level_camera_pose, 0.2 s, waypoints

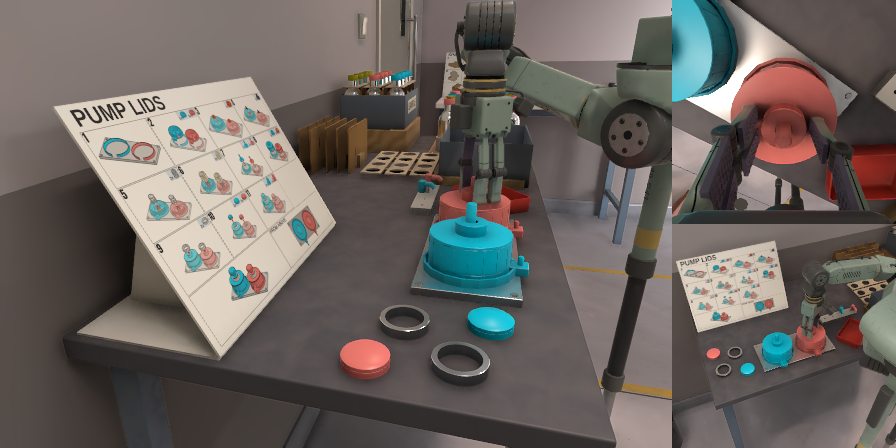R 224 226 757, 0 100 0, -27 0 96, 53. Base. Camera 315, -1 35 94, 100 2 0
R556556439500600500473500596053 B500500500

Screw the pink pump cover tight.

R556556439500600500430500571053
